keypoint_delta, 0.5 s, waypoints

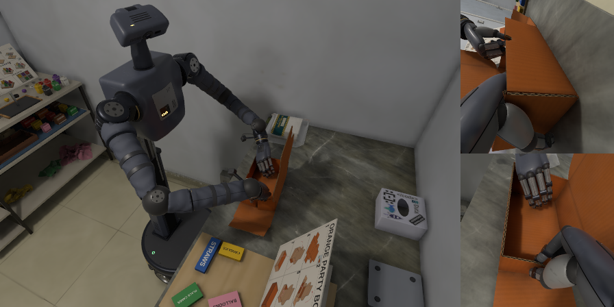R 64 922 739, -22 97 12, 68 7 73, 0, tips 13 40 124, 17 51 125, 7 45 63, -10 43 56, -22 42 50. L 156 955 935, 49 82 -28, 37 10 93, 60, tips 15 -8 124, 21 -83 125, 4 -83 125, -12 -83 122, -27 -86 109. Base. Camera 1875, -2 67 74, 100 3 0

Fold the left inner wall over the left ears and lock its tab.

R502509499494499495500500502t509535481i506469483m500500500r501499500l501499501 L499518504503496488505494498t500499500i500500500m500500500r500501499l500499500 B500500500
